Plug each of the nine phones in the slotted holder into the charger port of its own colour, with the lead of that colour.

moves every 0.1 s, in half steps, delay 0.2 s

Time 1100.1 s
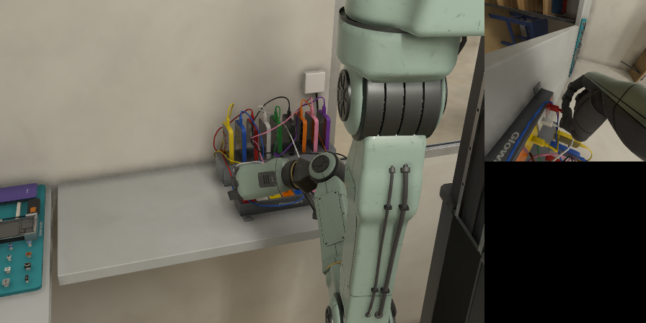C528 R500673539474543586404500471000t520550625i527561628m509553580r486550571e548669419

Rt504508495i502492495m500500497r500501497
Rt504504497i503497497m500501497
Rt503499499i502501500m500501497r500501497
Rt502495502i501505503m500501497r500501498
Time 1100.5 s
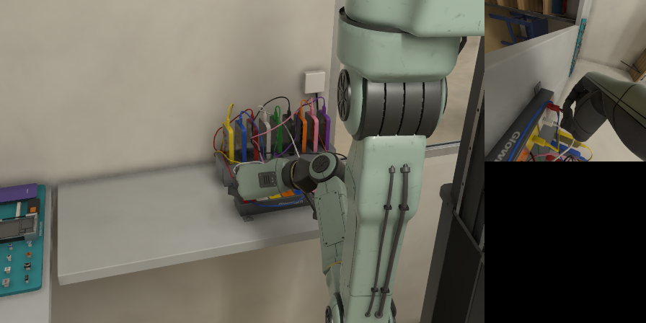C528 R500673539474544586404500471000t519550625i526561628m509553576r486552567e548669419

R499504501t500495502i499505503m500500501r500500501
R499510501m500499505r500499504
R500512503t502510495i502490494m499499507r500498506
R500512503t500498501i498501500m499499515r500496513
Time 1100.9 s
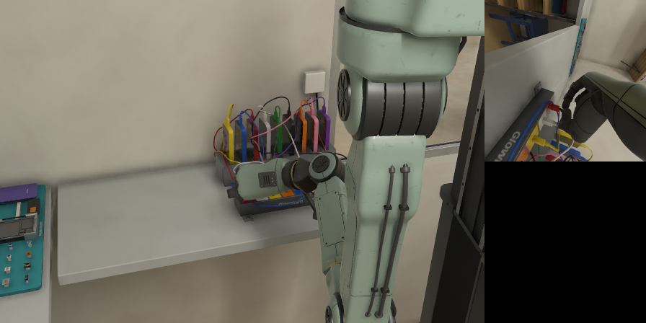C528 R500673539474544586404500471000t521546627i527565630m509554573r486552565e548669420

R499510504t500500502i496504501r500497511
R502512504t502506497i494495496m500500507r500499506
Rt504517490i501482488m500500497r500501498
Rt506525483i505474480m500500496r500500496
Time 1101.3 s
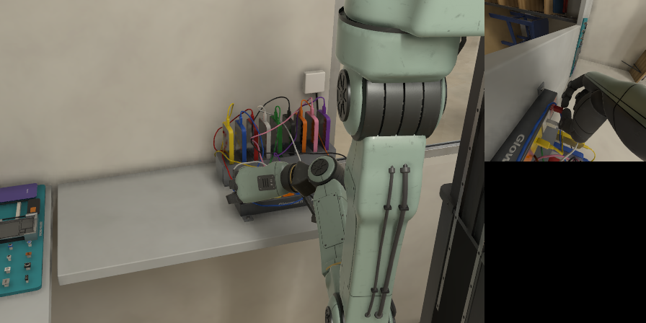C528 R500675540474543586404500471000t520546626i528567630m508552587r487548577e548669419

Rt506523485m500500496r500500496
R503504503i506476482m500500496r500500497
Rt507522485r500500497
Rt507523485m500500496r500501497
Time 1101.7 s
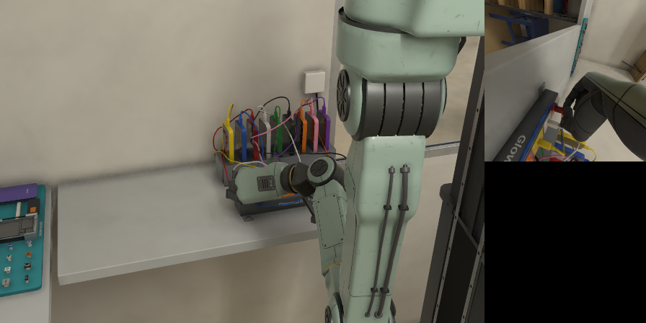C528 R500676540474544586404500471000t520551625i525564629m508552585r487548575e548669420

Ri506475482m500500496r500501497
R502508504i506474481r500501497
R502512504t507524484m500500497r500501497
R502516507m500501497
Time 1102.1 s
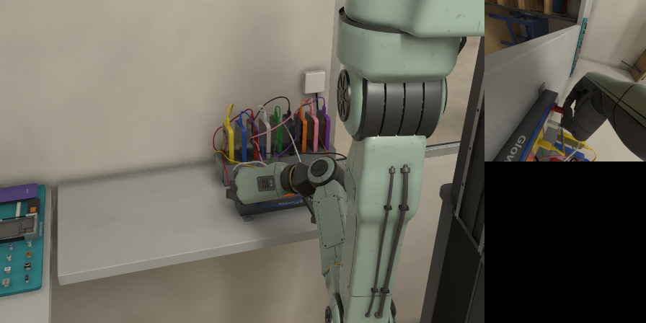C528 R500676540474543586404500471000t520551625i525564629m508553580r487549571e548669419

R502518507r500501498
R502518507t508524483i506473480r500501499
hold
hold
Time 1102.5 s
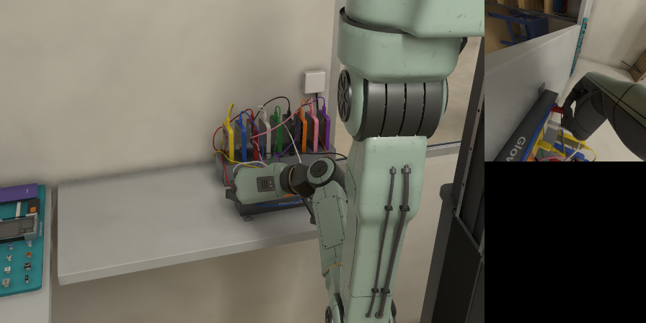C528 R499676540474543586404499471000t519552626i525564630m508553576r486551568e548669420

hold
R502508504t507520486i505477483m500500501r500500501
R499500501t505504496i502493494m500499506r500499505
R499496501t503484503i498514500m500501509r500499506
R499492499t502477504i497522501m500499511r500497509
R498484493t502475504i497524501m500500509r500498508
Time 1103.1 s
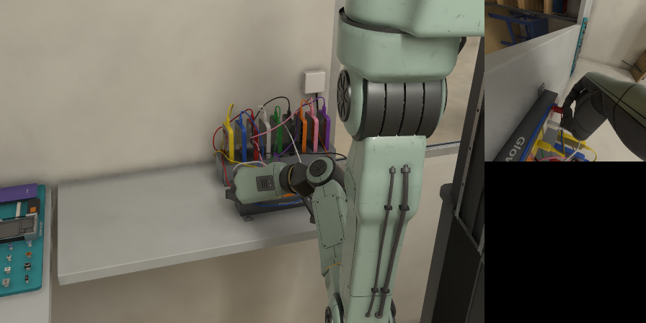C528 R499676540474544586404500471000t520550626i526564629m508553579r487551570e548669419

R494478489500500500500t501481503i498513501m500499505
R488468484t500494499i499503500r500500503
R479460476t500501499
R465456467
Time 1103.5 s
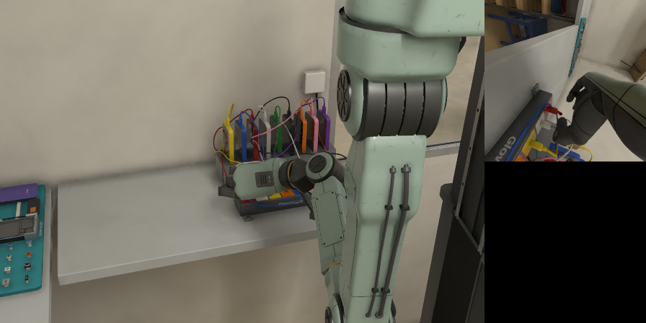C528 R498672539474544586404500471027t523524630i523587630m508552589r487548579e548669419

R449454458
R433456449
R421462441
R416472438
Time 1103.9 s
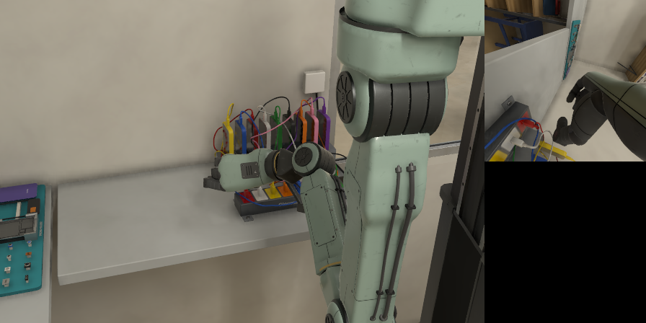C528 R489662530475544586404500472024t522526629i522586630m508552590r487548580e548669417

R417480443
R429486450
R444494461
R460498473
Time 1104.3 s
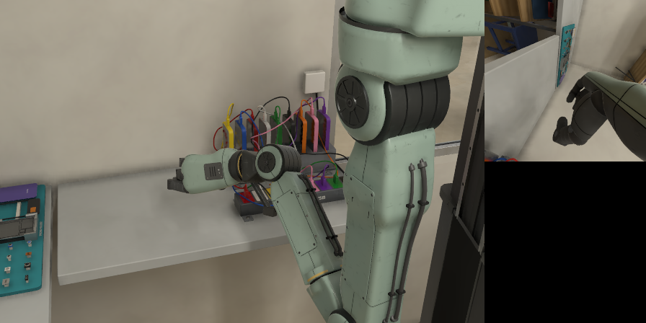C528 R471656517475544586404500472024t523526629i522586630m508552590r487548580e549669413

R475500483
R488500492
hold
R500500500
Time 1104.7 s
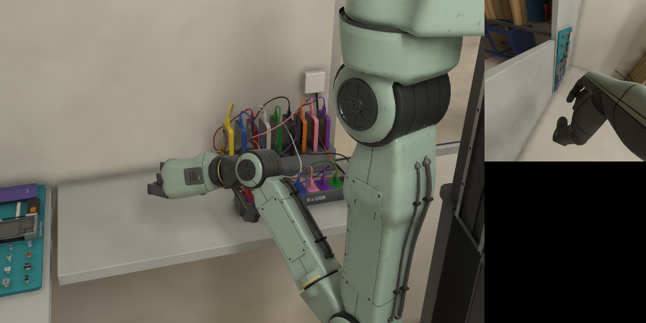C528 R463655512474544586404500472024t523526629i522586630m508552590r487548580e549669413

hold
hold
hold
hold
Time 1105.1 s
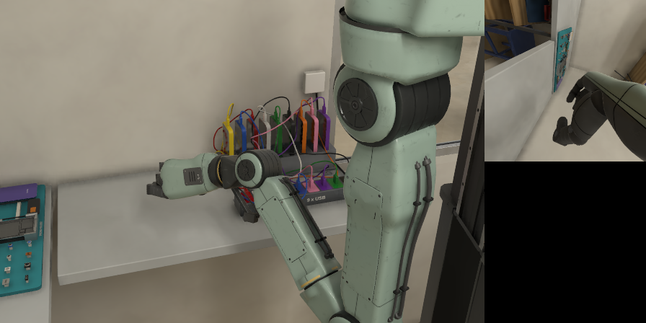C528 R463655512474544586404500471024t523526629i522586630m508552590r487548580e549669413

hold
hold
hold
hold
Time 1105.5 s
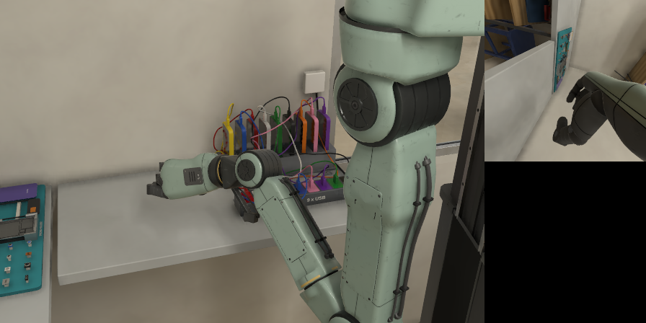C528 R463655512474544586404500471024t523526629i522586630m508552590r487548580e549669413

done
